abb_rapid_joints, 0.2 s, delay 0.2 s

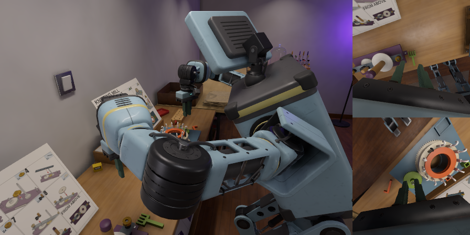R joints 127 47 -81 121 -79 99 -75, 426 -190 198, 2 1 -100, 51 86 2, 17. L joints 150 57 -110 107 -73 91 17, 484 310 210, -1 -1 -100, -49 -87 1, 34. Torso joints 362. Base. Camera 168 761 620, 29 -86 -41, -95 -30 -4
T_ROB_R: MoveAbsJ [127.4,47.4,-80.9,121.2,-79.1,98.7,-74.6], vmax, fine, tool0;
T_ROB_R: g_MoveTo 16.9;
T_ROB_L: MoveAbsJ [149.8,57.1,-109.6,106.7,-72.9,91.0,17.4], vmax, fine, tool0;
T_ROB_L: g_MoveTo 33.6;
Set_torso [361.7];
Set_base [0.0,0.0,0.0];

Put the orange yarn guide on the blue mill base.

T_ROB_R: MoveAbsJ [127.3,63.6,-79.4,119.0,-79.4,102.3,-92.7], vmax, fine, tool0;
T_ROB_L: MoveAbsJ [149.8,57.1,-109.5,106.7,-72.9,91.1,17.4], vmax, fine, tool0;
Set_base [-0.2,0.2,0.0];
